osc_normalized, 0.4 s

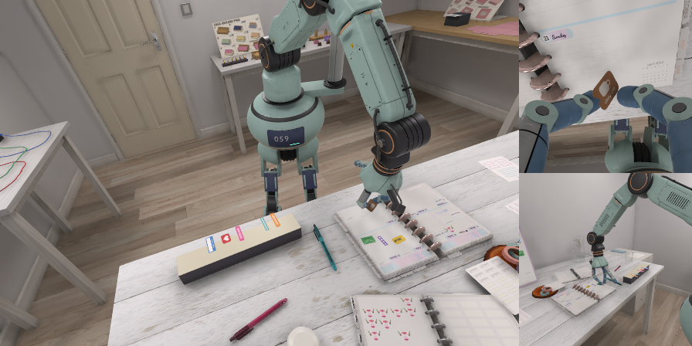R 428 225 826, -27 -3 -96, -35 -93 13, 81, tips 0 -12 147, 18 10 147, -98 56 127. Base. Camera 942 23 1353, -78 -14 -62, -6 99 -14

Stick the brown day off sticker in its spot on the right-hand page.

[-0.032, -0.097, 0.019, 0.001, 0.269, -0.142, -0.14, 0.000, 0.000, 0.000, 0.000, 0.000, 0.000, 0.000, 0.000, 0.000, 0.000, 0.000, 0.000]
